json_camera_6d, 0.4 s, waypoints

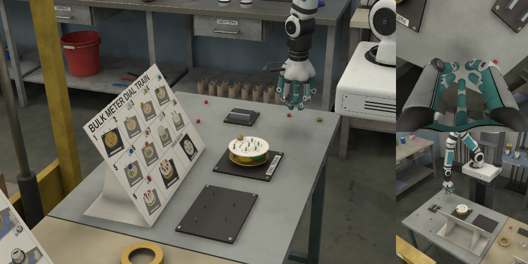R 307 -91 1722, 3 88 47, 70 -35 62, 29, tips 0 -22 147, 22 -7 147, 13 18 147, -14 18 147, -22 -7 147. Base. Camera 852, -4 -88 -47
{"arm": {"position": [0.307, -0.091, 1.722], "rotation": [-0.709, -0.312, 0.633, 0.705, -0.352, 0.616], "gripper": 0.029, "thumb": [0.000, -0.022, 0.147], "index": [0.022, -0.007, 0.147], "middle": [0.013, 0.018, 0.147], "ring": [-0.014, 0.018, 0.147], "little": [-0.022, -0.007, 0.147]}, "base": [0.000, 0.000, 0.000]}

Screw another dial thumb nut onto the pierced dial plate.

{"arm": {"position": [0.406, -0.104, 1.801], "rotation": [-0.917, -0.160, 0.366, 0.398, -0.444, 0.803], "gripper": 0.029, "thumb": [0.000, -0.022, 0.147], "index": [0.022, -0.007, 0.147], "middle": [0.014, 0.017, 0.147], "ring": [-0.014, 0.018, 0.147], "little": [-0.022, -0.007, 0.147]}, "base": [0.000, 0.000, 0.000]}
